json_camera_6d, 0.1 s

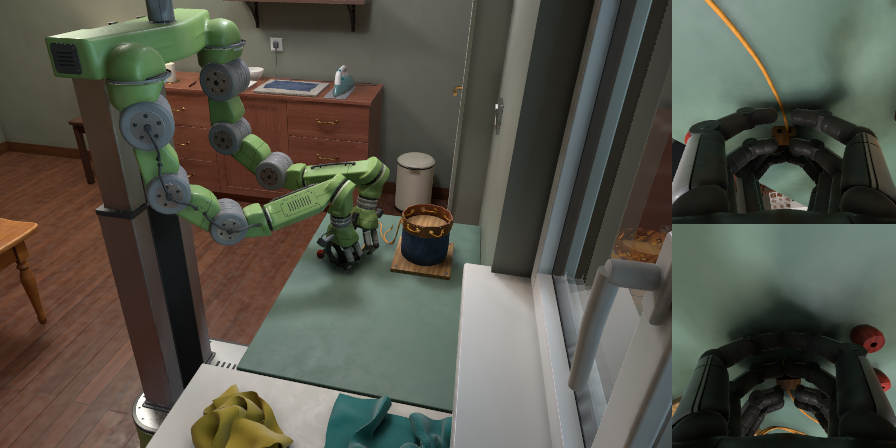R 24 120 1499, 7 83 55, -72 -34 60, 0, tips 19 -7 129, 18 6 129, -18 8 131, -18 -7 130. L 59 89 1532, -19 94 29, 72 34 -60, 12, tips 18 14 130, 18 -14 131, -18 -14 131, -18 14 131. Base. Camera 1638, 0 -87 -49
{"right": {"position": [0.024, 0.120, 1.499], "rotation": [-0.690, 0.434, -0.579, -0.721, -0.340, 0.604], "gripper": 0.000, "thumb": [0.019, -0.007, 0.129], "index": [0.018, 0.006, 0.129], "middle": [-0.018, 0.008, 0.131], "ring": [-0.018, -0.007, 0.130]}, "left": {"position": [0.059, 0.089, 1.532], "rotation": [0.664, -0.095, 0.742, 0.723, 0.335, -0.604], "gripper": 0.012, "thumb": [0.018, 0.014, 0.130], "index": [0.018, -0.014, 0.131], "middle": [-0.018, -0.014, 0.131], "ring": [-0.018, 0.014, 0.131]}, "base": [0.000, 0.000, 0.000]}

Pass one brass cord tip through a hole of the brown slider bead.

{"right": {"position": [0.014, 0.125, 1.490], "rotation": [-0.689, 0.433, -0.581, -0.722, -0.340, 0.603], "gripper": 0.000, "thumb": [0.019, -0.002, 0.126], "index": [0.018, -0.002, 0.125], "middle": [-0.018, -0.003, 0.124], "ring": [-0.018, 0.005, 0.123]}, "left": {"position": [0.059, 0.091, 1.532], "rotation": [0.663, -0.099, 0.742, 0.724, 0.336, -0.603], "gripper": 0.012, "thumb": [0.018, 0.014, 0.131], "index": [0.018, -0.014, 0.131], "middle": [-0.018, -0.015, 0.132], "ring": [-0.018, 0.015, 0.132]}, "base": [0.000, 0.000, 0.000]}
